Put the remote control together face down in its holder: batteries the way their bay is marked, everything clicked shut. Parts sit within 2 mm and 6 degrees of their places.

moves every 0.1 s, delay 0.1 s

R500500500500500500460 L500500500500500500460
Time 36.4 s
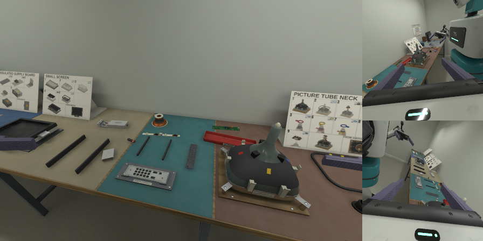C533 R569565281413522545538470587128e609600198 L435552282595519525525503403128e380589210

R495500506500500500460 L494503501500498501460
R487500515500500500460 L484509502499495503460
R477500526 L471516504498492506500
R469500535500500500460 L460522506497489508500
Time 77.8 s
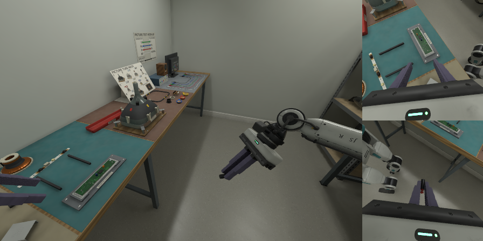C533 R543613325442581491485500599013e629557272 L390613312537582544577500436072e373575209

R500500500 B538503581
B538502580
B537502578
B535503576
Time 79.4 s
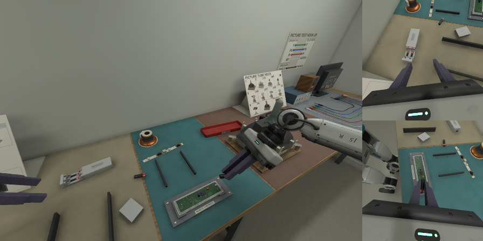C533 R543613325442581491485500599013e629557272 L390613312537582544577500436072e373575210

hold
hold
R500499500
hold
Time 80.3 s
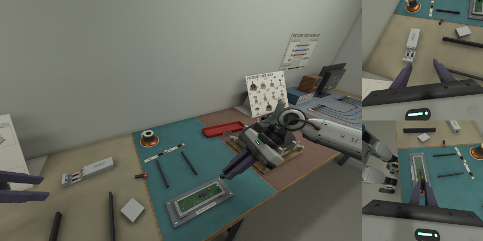C533 R543613325442581491485500599013e629557272 L391614317539582542574500432072e374577216

L507507541501513499500
L508508544501513500500
L508508543501513500500
L507506535501511500500
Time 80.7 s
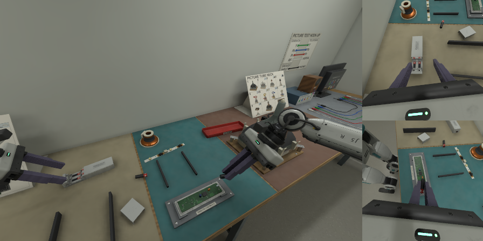C533 R543613325442581491485500599013e629557272 L395617335548581533558499419072e383579242

L505504524501507501500
L502503512501503501500
L500501504
hold
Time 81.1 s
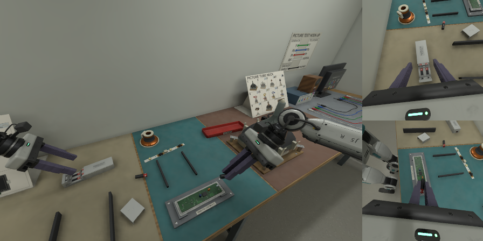C533 R543613325442581491485500599013e629557272 L397618342550581530552500414072e387576251

hold
L505509503
L512519506
L516526509
L517528510
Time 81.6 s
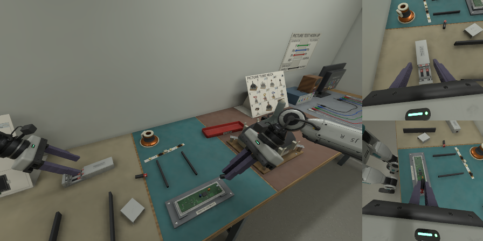C533 R543613325442581491485500599013e629557272 L400624344550581531552500415072e389579252

L514523509
L510516506
L505508503
hold
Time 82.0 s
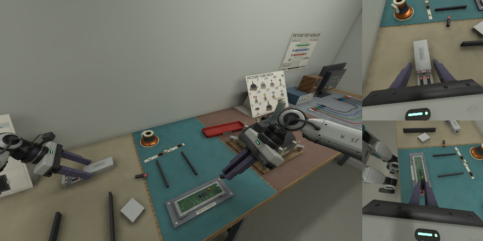C533 R543613325442581491485500599013e629557272 L406633347550581531552500415072e392582254

hold
L500499500500500500470
hold
hold
hold
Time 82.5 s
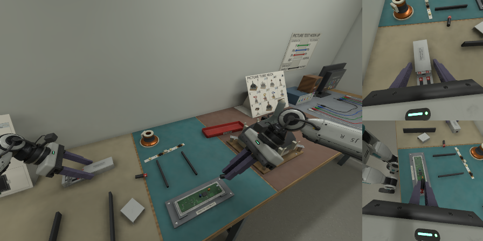C533 R543613325442581491485500599013e629557272 L406633347550581531552500415054e392582254

hold
hold
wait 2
R496491498500499500500 L499487499
R492480496500497500500 L501474498
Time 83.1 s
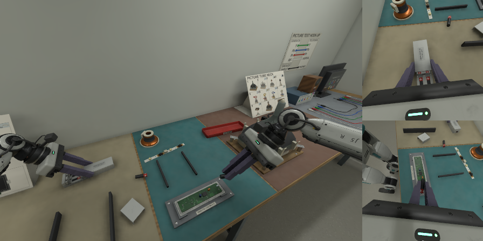C533 R542611325442581491484500599013e629557272 L405631347550581531552500415051e392581253

R488468493500495500500 L512466495e495498496
R485462492500494500500 L526466491500501499500
R486467493500494500500 L540478489500502499500
R490476494499496500500 L550492489
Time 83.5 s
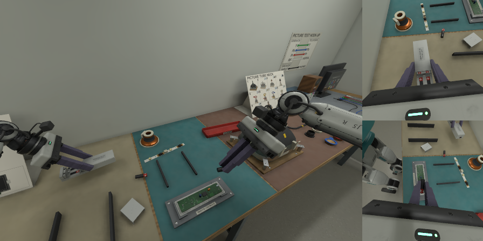C533 R537597322443581487476499597013e626555277 L416617344550581531552501414051e390582251

R495487497 L555500489499502499500
L555501488499503499500
L554501488e512514501
L554501489500502500500
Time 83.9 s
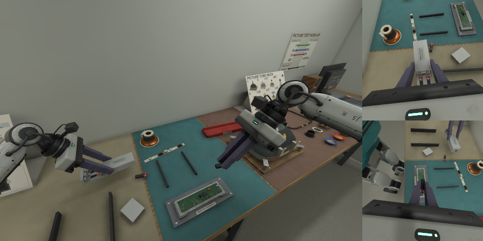C533 R535593321443581485475500597013e625554278 L437618339551581529549500413051e391586249

L554500489500502500500
L554500489500502500500
L554500489500502499500
L554501489500502499500
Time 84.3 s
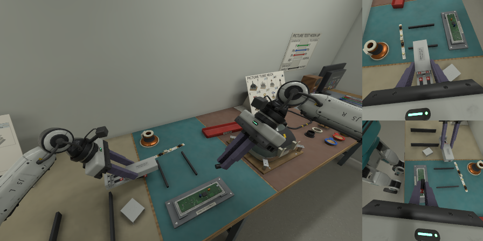C533 R535594321443581485475500597013e625554278 L461618334551581528547500412051e398592251

L553501488500502500500e523511512
L553500488500502500500e526510513
L554500488500502500500e527508513
L552500490500502500500
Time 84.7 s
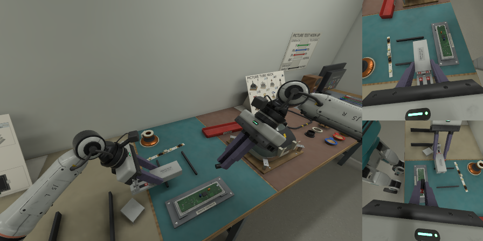C533 R535593321443581485475500597013e625554278 L489618328552581526544500410051e411597258

L542500491
L530500494500501499500
L516500497
L505500499
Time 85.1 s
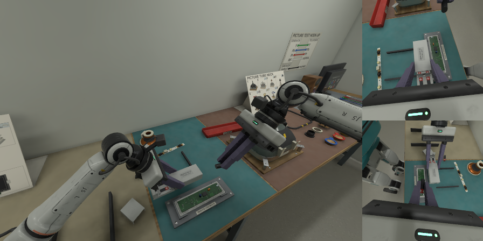C533 R535593321443581485475500597013e625554278 L502618326553581525543500410051e418598261

hold
hold
L507501497
L517503494
L528505491
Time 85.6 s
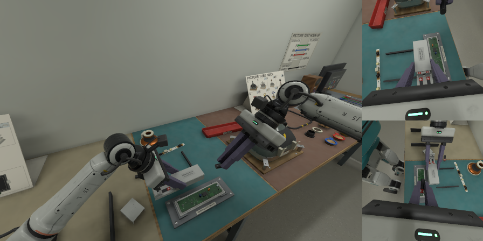C533 R535593321443581485475500597013e625554278 L505619325553581525543500410051e421598262

L534507488
L536509487e524508501
L533510489e523508499
L521512493
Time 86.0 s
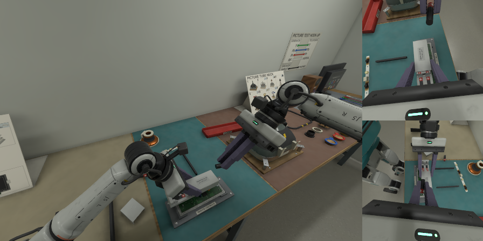C533 R535593321443581485475500597013e625554278 L518621320553581525543500410051e428600263

L508514497
L501512499
L500508500
L500506500
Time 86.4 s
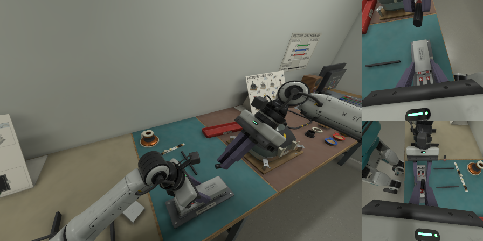C533 R535593321443581485475500597013e625554278 L524627318553581525543500410051e431603261

L500505500
hold
hold
hold
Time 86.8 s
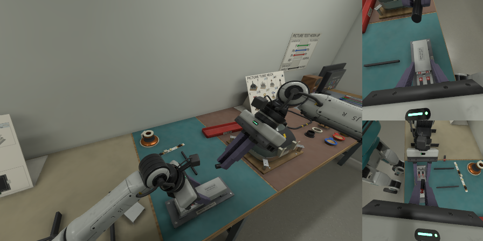C533 R535593321443581485475500597013e625554278 L524628318553581526543500410051e431603261

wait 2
L501502501
L500502501
L499502501
L499502500
L499502499
hold
L501502499
hold
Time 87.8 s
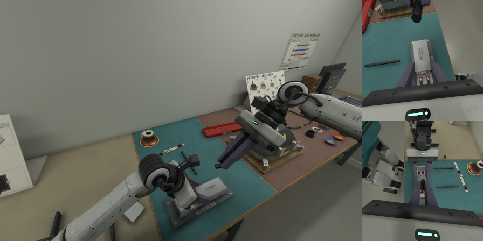C533 R535593321443581485475500597013e625554278 L524628318553581526543500410051e431603261

L501502500
L500502500
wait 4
L501502500
L502502501
L500502501
L499502501
L498502500
L498502499
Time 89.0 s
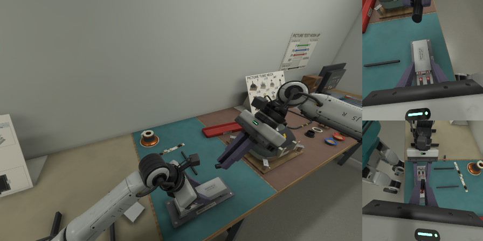C533 R535593321443581485475500597013e625554278 L524628319553581525543500410051e431603261

L500502498
L502502498
L502502499
L501502501
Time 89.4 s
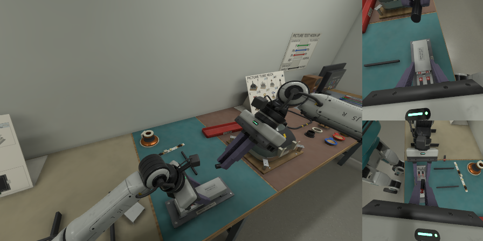C533 R535593321443581485475500597013e625554278 L524628318553581526543500410051e431603261

hold
L500502500
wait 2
L498508499499500501500
L496513499498499502500
L495518498496499503500
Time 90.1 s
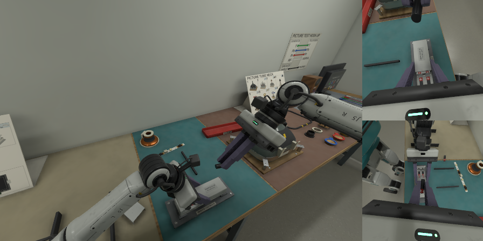C533 R535593321443581485475500597013e625554278 L524629319553581526543500410051e431603261

L493523498496499504500
L491529497495498505500
L490533497494498506500
L490534497494498507500
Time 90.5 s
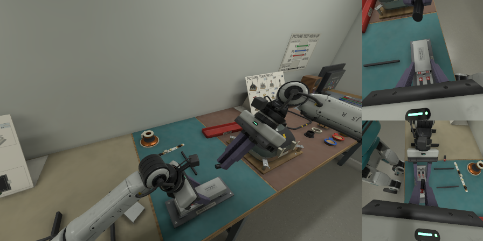C533 R535594321443581485475500597013e625554279 L523630319553581525543500410052e431603261

hold
hold
hold
L495516499497499503500
L498506500499500502500
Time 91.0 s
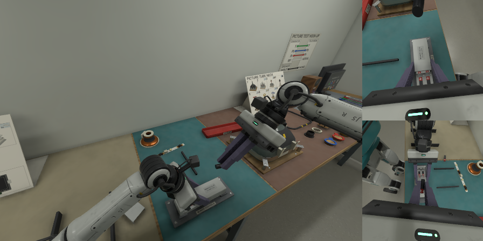C533 R535593321443581485475500597013e625554279 L523631319552582525544499410051e431603261

L500500500500500500500
L501495501501500499511e502501498
L502494501
hold
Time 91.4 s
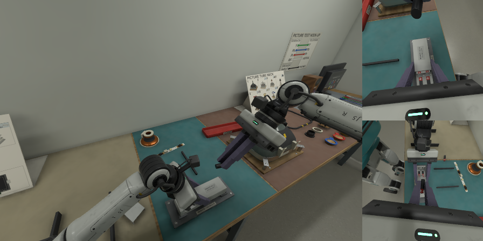C533 R535593321443581485475500597013e625554278 L524629318553581525543500410061e432604261

L500500500
hold
hold
R496508498500498500500 L497489499
R491518495500496500500 L491477499500501500472
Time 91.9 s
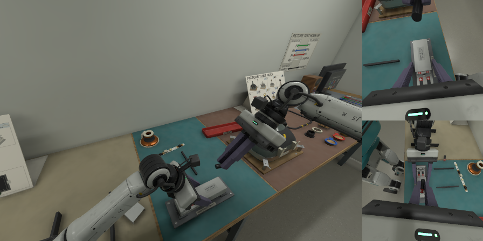C533 R535595321443581485474500597013e625555278 L523627318553581525544500410062e431603261

R485528492500494500500 L476473503500502500500
R481535490500492500500 L462476508500503500500
R479538490500491500500 L453485513500505500500
R480537490501492500500 L450494515499505500500e471492495
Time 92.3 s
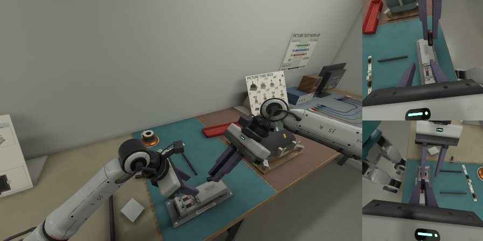C533 R527609317445581478463500593013e620561282 L508617321554581523539500408034e421598262

R485530492501494500500 L449498516499505500500e474493494
R490520494500496500500 L449499515500505501500e475491494
R495510497500498500500 L449498516500505501500
R498503500500499500500 L451498515500505501500
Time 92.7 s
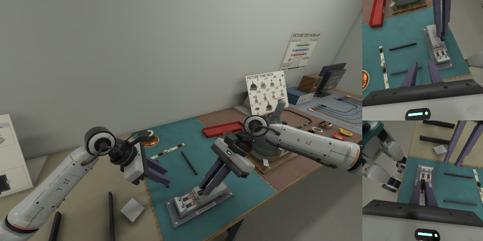C533 R522619314447581474456500590013e617565285 L485616328555581518532500405034e409594260

L459498512500504501500
R500500500 L471499509500503500500
L485500505
hold
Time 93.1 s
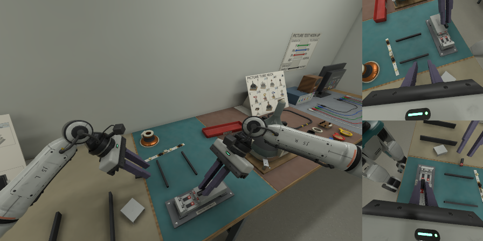C533 R522619314447581474456500590013e617565285 L472615332556581515527500404034e404590259

hold
L500500500
R499500499
R492501496502500497500
R484503493503500494500
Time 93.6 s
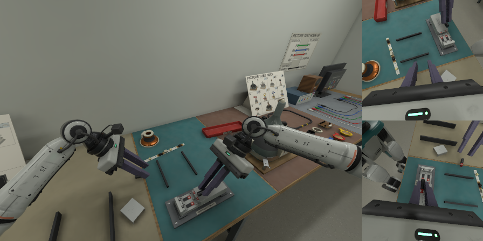C533 R520619313449582475456500590013e616565286 L471615332556581516527500404034e404590259

R476506489505500491500e482496517
R473509487505500489500
R481512491504500492500
R492514496
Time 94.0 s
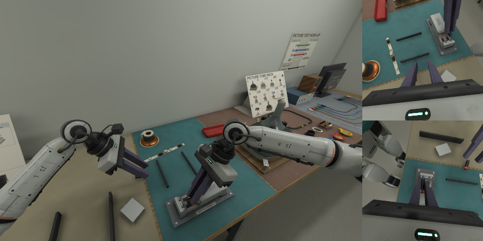C533 R511623309461590481456500590013e607564293 L472615332556581516527500404034e404590259

R497510498
R497505499499500503500
R498503500496500509500
R500503500494500513500
